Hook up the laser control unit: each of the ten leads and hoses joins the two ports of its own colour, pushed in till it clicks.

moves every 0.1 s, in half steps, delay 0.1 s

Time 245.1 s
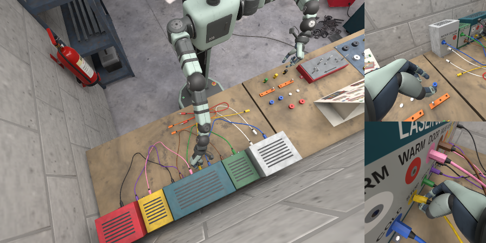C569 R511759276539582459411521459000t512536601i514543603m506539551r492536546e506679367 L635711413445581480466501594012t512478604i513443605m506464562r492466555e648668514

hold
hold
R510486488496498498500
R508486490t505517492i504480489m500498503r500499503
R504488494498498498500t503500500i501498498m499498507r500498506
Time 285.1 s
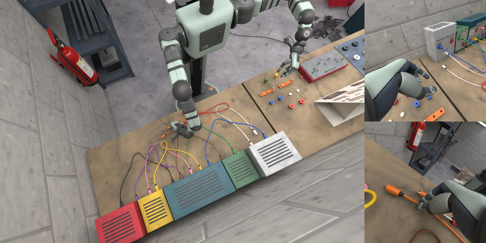C569 R466770336467594489458496591000t513532606i514546606m505538553r492536547e489670351 L625712397445581480467500594012t512478604i513443605m506464562r492466555e638668499

R498502500500500498500t500493499i499508499m500499509r500498508
R498498500t500492499i499509499m500499507
R498490502t500491500i499509499m500498504
R498482502500500502500t500499500i500501500m500500502r500500502
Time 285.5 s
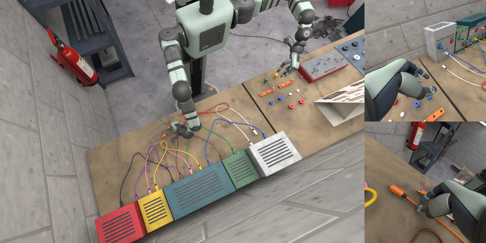C569 R466769336468594489458496591007t512525604i513553605m506536562r492534555e489669351 L625712397445581480467500594012t512478604i513443605m506464562r492466555e638668499

R492474498498498506500t500499500i500501500
R484472494494494514500t500498500i500502500e522484505
R474478489487492524500i500503500
R468486485485490532500
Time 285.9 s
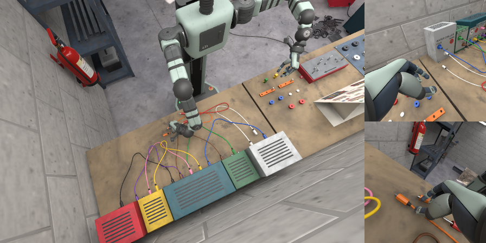C569 R463764334459590483456496590010t512523604i513555605m506537563r492534555e493666352 L625712397445581480467500594012t512478604i513443605m506464562r492466555e638668499

R470494487487490528500
R478498491490492520500
R486500496494496510500
hold
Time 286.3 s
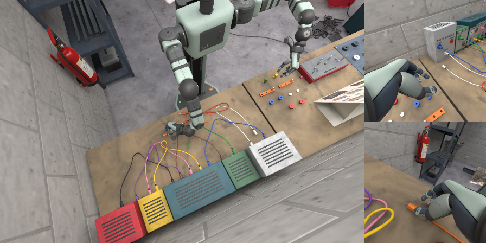C569 R459763332447581474451496587011t512522604i513556605m506537563r492534555e497670353 L625712397444581480467500594012t512478604i513443605m506464562r492466555e638668499

hold
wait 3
R500500504
hold
hold
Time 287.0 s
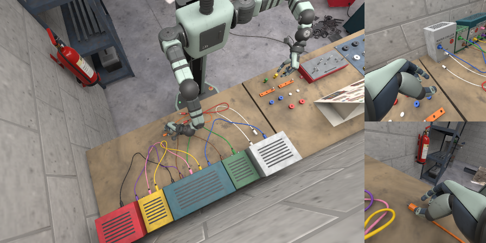C569 R459763332447581474451496587011t512522604i513556605m506537563r492534555e497670353 L625712397444581480467500594012t512478604i513443605m506464562r492466555e638668499

hold
R498506500500502500500
R498512500500504500500
R496520498502506498500
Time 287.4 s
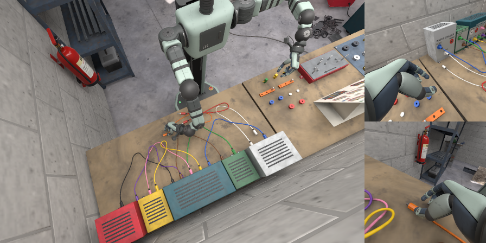C569 R459765332446581475453496588011t512522604i513556605m506537563r492534555e497672354 L625712397444581480467500594012t512478604i513443605m506464562r492466555e638668499

R496526498502506498500
R494524498
R494520500500502500500
R494516500
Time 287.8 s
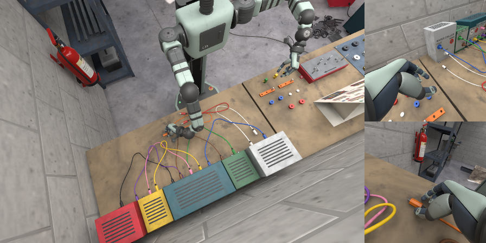C569 R458770331446581478455495589011t512522604i513556605m506537563r492534555e497678354 L625712397445581480467500594012t512478604i513443605m506464562r492466555e638668499

R496510500t500502500
R496506502t500506500i500496500
R496506502
R494508502
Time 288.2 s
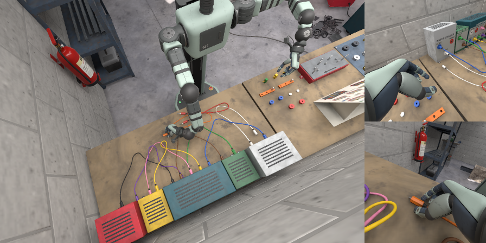C569 R458771331446581477455496589007t514525605i513554605m506537563r492534555e497680354 L625712397444581480467501594012t512478604i513443605m506464562r492466555e638668499

Rt498505500i500496500
R494500502t498501500i499500500
R496490502t499509497i502490497m500500499r500500499
R496474502t500520492i503481492m500500497r500500497 L496498500
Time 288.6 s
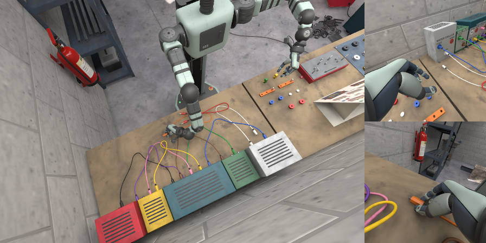C569 R458770331446581477455495589005t513527605i513553605m506537563r492534555e497679354 L625712397445581480467500594012t512478604i513443605m506464562r492466555e638668499

R498462504t502520492i504480492
R500464504t501511496i502489496m500500497
R500474502m500500497r500500498
Rr500500498
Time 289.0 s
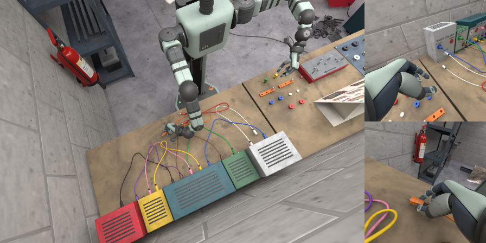C569 R458763331446581477455495589003t513529604i515552605m506537559r492534552e496672353 L625712397444581480467501594012t512478604i513443605m506464562r492466555e638668499

R498496502t502511496m500500497r500500498
hold
Rm500500497r500500498
hold
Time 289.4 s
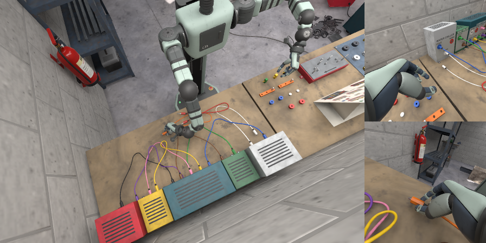C569 R458763331446581477455495589003t514528604i513552605m506537555r492534550e496672353 L625712397444581480467500594012t512478604i513443605m506464562r492466555e638668499

R498498500
R498488498500498500500t502511497m500500498r500501498
R498472492498492498500
R500452480496478498500
R501438468496466496500
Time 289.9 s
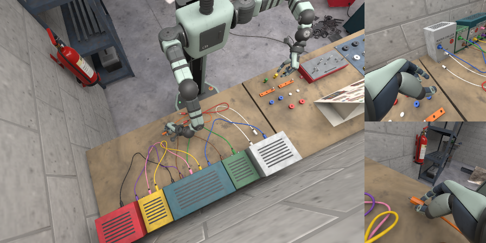C569 R458759329448581474451496587003t514528604i513551605m506537553r492535548e496665353 L625712397444581480467500594012t512478604i513443605m506464562r492466555e638668499

R501428450494452494500m500501499r500501499
R502424430492440492500
R504430414492434492500e504424520
R504442402492432492500
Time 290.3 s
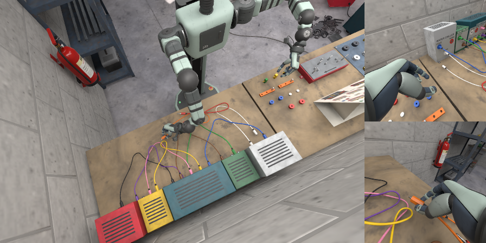C569 R460743316466581453422503562004t515528604i513551605m506538552r492536547e496647356 L625712397444581480467500594012t512478604i513443605m506464562r492466555e638668499

R505454396494434490500t501513495i502489496
R505462390496434488500
R505474388498432488500t501516494i502486495
R505486388498432488500t502518493i503483493
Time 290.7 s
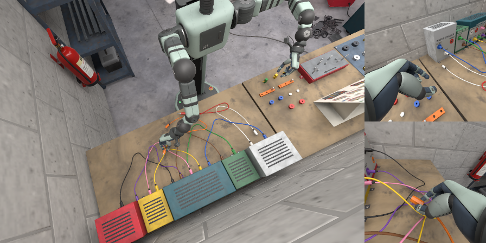C569 R463734292499581441402511517003t515529604i513552605m506538552r492536547e490639357 L625712397444581480467500594012t512478604i513443605m506464562r492466555e638668499

R507498394498434488500t502520492i503480492
R508510404500440488500t502522490i504478490
R506518424500454492500t502525488i504475488
R503522444500468494500i505476489
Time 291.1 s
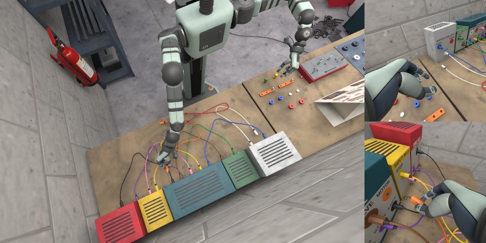C569 R466734270532580449406519471003t515529604i513551605m506538552r492536547e479645353 L625712397445581480467501594012t512478604i513443605m506464562r492466555e638668499

R503520466500482496500t502524489
R502512482500492498500t501521491i504478490
R502506496t501518493i504481492
Rt500510497i502488496
